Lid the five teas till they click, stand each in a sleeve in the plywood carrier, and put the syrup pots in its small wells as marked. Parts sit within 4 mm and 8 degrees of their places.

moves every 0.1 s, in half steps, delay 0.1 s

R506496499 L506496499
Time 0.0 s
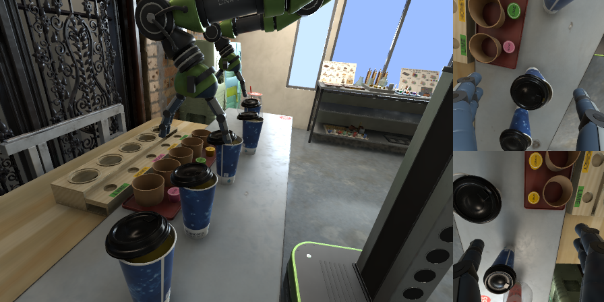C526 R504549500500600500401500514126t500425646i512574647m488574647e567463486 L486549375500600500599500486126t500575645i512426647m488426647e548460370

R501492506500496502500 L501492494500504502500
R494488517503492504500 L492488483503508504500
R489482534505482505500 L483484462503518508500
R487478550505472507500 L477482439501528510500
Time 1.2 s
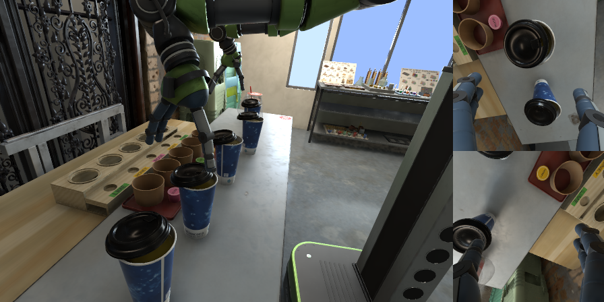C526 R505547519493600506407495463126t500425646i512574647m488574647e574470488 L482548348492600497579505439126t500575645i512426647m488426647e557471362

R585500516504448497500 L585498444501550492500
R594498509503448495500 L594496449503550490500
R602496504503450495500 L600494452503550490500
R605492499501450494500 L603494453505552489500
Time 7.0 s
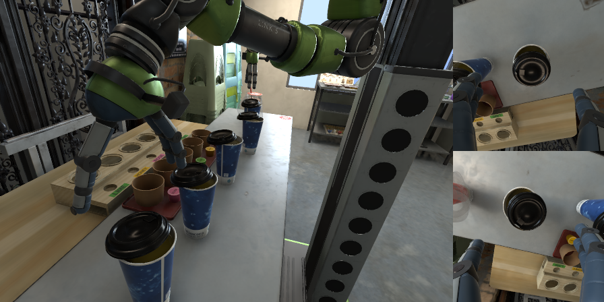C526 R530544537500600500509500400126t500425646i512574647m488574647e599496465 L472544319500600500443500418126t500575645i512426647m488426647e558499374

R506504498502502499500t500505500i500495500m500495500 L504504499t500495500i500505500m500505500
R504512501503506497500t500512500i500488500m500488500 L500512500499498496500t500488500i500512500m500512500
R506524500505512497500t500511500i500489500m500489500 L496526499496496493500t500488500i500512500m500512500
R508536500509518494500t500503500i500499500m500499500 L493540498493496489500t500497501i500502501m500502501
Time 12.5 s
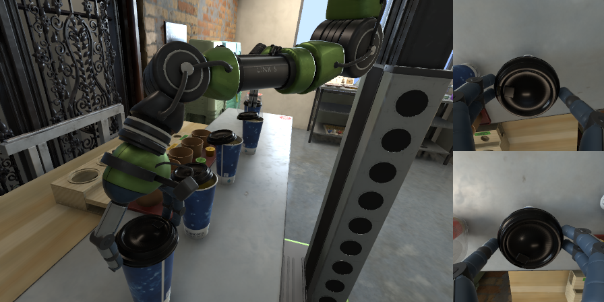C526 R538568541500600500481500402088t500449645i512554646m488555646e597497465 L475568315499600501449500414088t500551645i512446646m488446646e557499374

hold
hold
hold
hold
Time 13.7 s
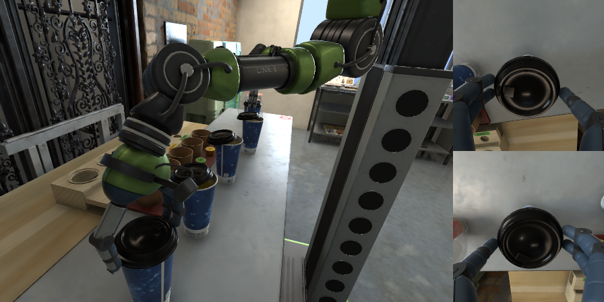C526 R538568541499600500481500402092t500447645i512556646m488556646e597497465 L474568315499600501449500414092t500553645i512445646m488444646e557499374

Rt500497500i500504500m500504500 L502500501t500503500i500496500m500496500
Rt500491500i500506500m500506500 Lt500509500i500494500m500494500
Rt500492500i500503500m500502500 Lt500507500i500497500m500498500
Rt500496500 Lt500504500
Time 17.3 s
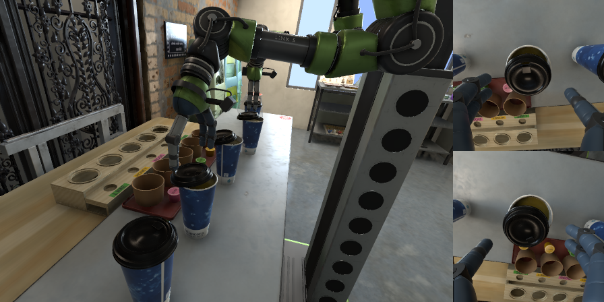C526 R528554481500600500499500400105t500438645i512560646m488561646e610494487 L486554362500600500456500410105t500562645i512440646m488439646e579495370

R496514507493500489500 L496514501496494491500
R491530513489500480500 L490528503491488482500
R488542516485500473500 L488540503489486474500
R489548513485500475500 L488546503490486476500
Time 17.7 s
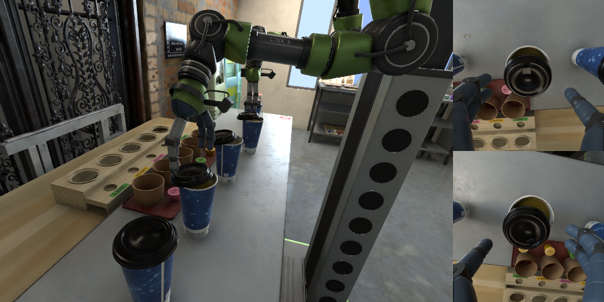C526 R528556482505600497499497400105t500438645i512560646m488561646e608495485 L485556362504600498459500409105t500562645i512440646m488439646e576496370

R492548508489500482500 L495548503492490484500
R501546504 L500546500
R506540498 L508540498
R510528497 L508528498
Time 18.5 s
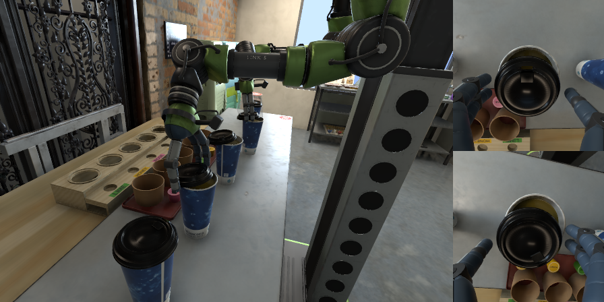C526 R527567483517598490498491400105t500438645i512560646m488561646e602497481 L485567362515599493465499406105t500562645i512440646m488439646e567498370

Rt500513500i500487500m500487500 Li500513500m500513500
Rt500505501i500496501m500496501 Lt500491501i500507501m500506501
Rt500518501i500488501m500488501 Lt500478500i500516501m500515501
Rt500532498i500477500m500477500 Lt500465497i500526500m500525500
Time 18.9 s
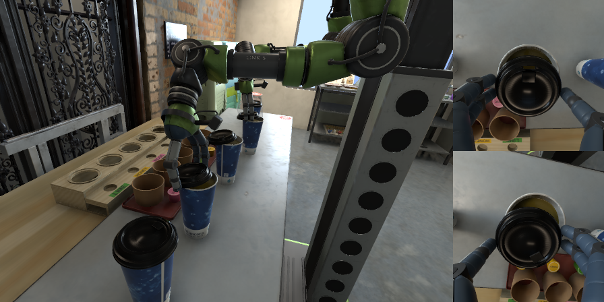C526 R527568483517598490498491400091t500445645i512553646m488554646e602497481 L484567362515599493465499406091t500555645i512446646m488447646e567498370

Rt500537495i500471498m500471498 Lt500463495i500530498m500528498
Rm500470498 Lt500462494i500532497m500531497
Rt500537494i500468497m500468497
Rt500536494
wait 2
R502492499503500503500 L502494499501500504500
R506488498504500509500 L504488499504500509500
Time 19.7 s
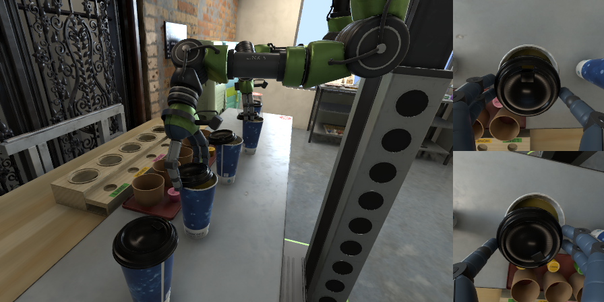C526 R527567483517598490498491400088t500448645i512553646m488554646e602497481 L485567362515599493465499406088t500552645i512446646m488447646e567498370

R518486491511500518500 L515486494506500517500
R533488483515500525500 L524486490510500524500
R536490480515500525500 L530488488510500522500
R531494484512500522500 L526492489507500519500
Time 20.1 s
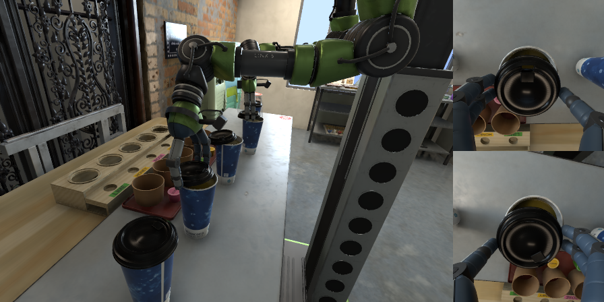C526 R528566482509599495498495400088t500448645i512553646m488554646e607496484 L485566361508600496465500406088t500552645i512446646m488447646e572497370

R518502491 L517500494504500514500
R507510496502500508500 L508510498
R501518498 L502518499
R500522500 L500522500500500500500
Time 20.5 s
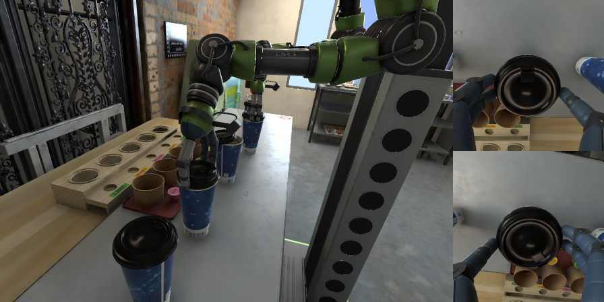C526 R532566480500600500499500400088t500448645i512553646m488554646e612494489 L489565360499600500465499406088t500552645i512446646m488447646e580495370

R502522499 L502522499
R502522499 L502522499
R502520499 L502520499
R502524499 L502522499
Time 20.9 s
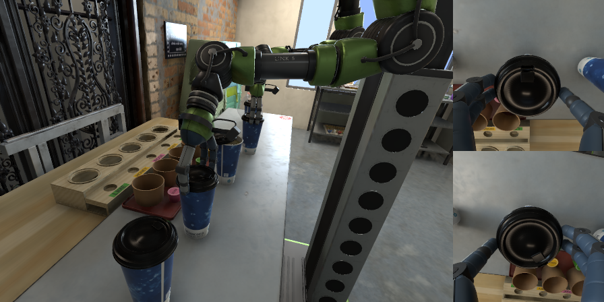C526 R532569480499600500499500400088t500448645i512553646m488553646e612493489 L489568360499600500465499406088t500552645i512446646m488447646e579495370

L502522499
Rt500537495i500470498m500470498
R501512502 L500512500
R501504502 L500504500
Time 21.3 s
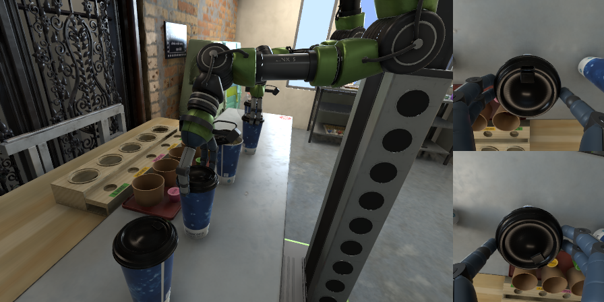C526 R532569480498600500499499400088t500448644i512553646m488553646e612493488 L489569360498600500465499406088t500552645i512446646m488447646e579495370

R501498502 L500496500
R501492502 L502492499
L502490499
hold
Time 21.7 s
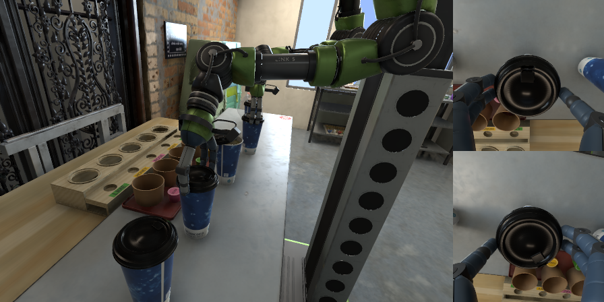C526 R532569480499600499499499400088t500448644i512553646m488553646e612494488 L489568360499600500465500406088t500552645i512446646m488447646e579496370

R502494499
hold
L502498501
Li500528498m500527498
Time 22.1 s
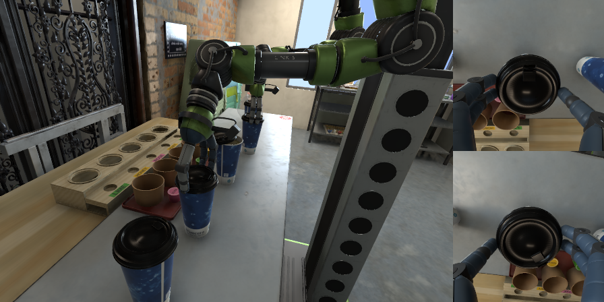C526 R532568480499600500499500400088t500448644i512553646m488553646e612494489 L488567360499600499465498406084t500551644i512449646m488450647e580495370

Lt500467495i500526497m500525497
Lt500473497i500522498m500521498
L502500501t500477499i500518499m500517499
L501494502t500480499i500516499m500515499
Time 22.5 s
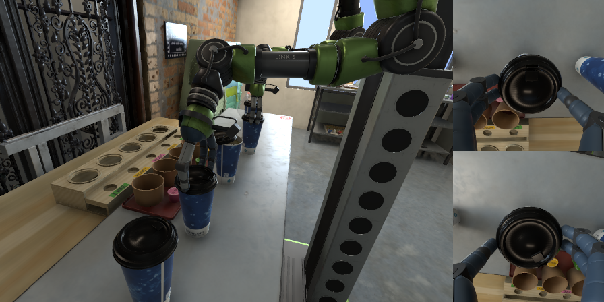C526 R532568480499600500499500400088t500448644i512553646m488553646e612494489 L488567360498600498465498406080t500549644i512451647m488452647e580495370

L493492504t500481499m500514499
L484492508i500515499
L477492508m500513500
L477494508t500482500i500514500
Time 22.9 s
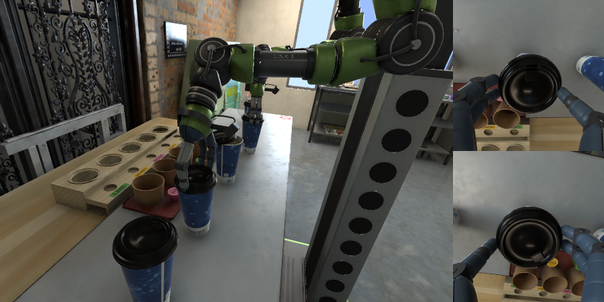C526 R532568480499600500499500400088t500448644i512553646m488553646e612494489 L487566360499600499465499406081t500549645i512451647m488452647e579496370

L485494506
L493496504t500481499i500515499m500515499
Lt500477498i500520499m500518499
Lt500474497i500522498m500521498
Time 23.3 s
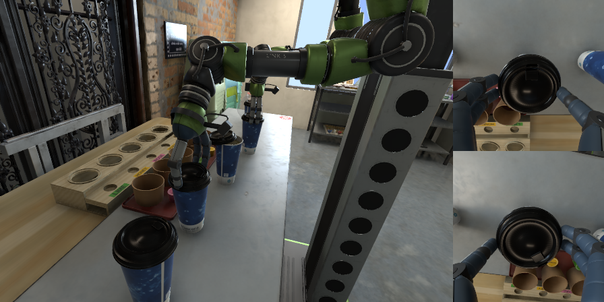C526 R532568480499600500499500400088t500448644i512553646m488553646e612494489 L484566362499600500465499406081t500549645i512450647m488451647e576496370

hold
Lt500475497
Li500521499m500519499
Lt500476498i500520499m500518499
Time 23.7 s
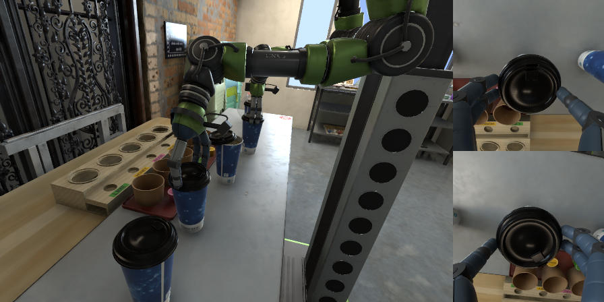C526 R532568480499600500499500400088t500448644i512553646m488553646e612494489 L484566362499600500465499406080t500549645i512451647m488451647e576496370

L502496499498500501500
R502498499 L502496501494500502500
R502500499 L502496501490500503500
L502498501486500504500
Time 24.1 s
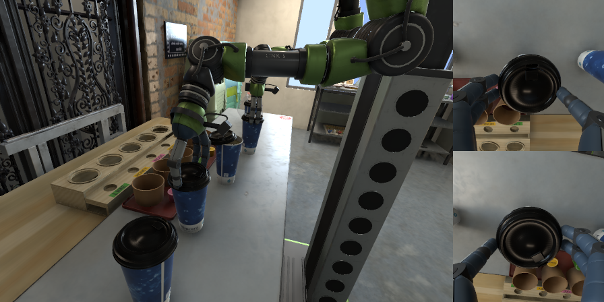C526 R532568480499600500499500400088t500448644i512553646m488553646e612494489 L484566362499600499465498406080t500549645i512450647m488451647e576496370

R502502499 L502500501488500503500
Rt500534496i500473499m500473499 L502504501t500479498i500517499m500516499
Rt500515500i500488501m500488501 L502504501t500491500i500508500m500507500
Rt500499500i500501500m500501500 Lt500501500i500499500m500499500
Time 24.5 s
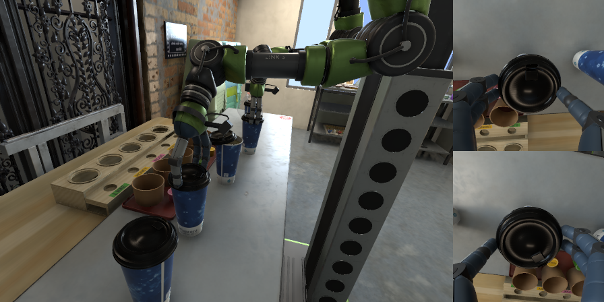C526 R532569480499600500499500400088t500448644i512553646m488553646e612494489 L484567362497600492465492407080t500549645i512450647m488451647e576496368

R502502501t500498500i500501500m500501500 Lt500502500i500498500m500498500
Rt500498500i500503500m500503500 Lt500503500i500497500m500497500
Rt500497500i500504500m500504500 Lt500504500i500497500m500497500
Rt500492500i500507500m500507500 Lt500511500i500492500m500492500
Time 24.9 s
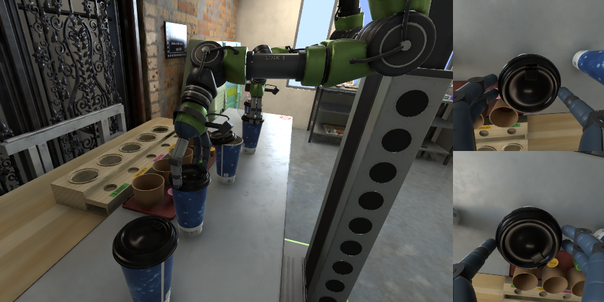C526 R532569480499600500499500400094t500445644i512555646m488556646e612494489 L484567362497600492465491407086t500551645i512448647m488449647e575496368

Rt500493501i500504500m500504500 Lt500511500i500491500m500492500
Rt500497501m500501500 Lt500506500i500494500m500495500
Li500499500m500498500
hold
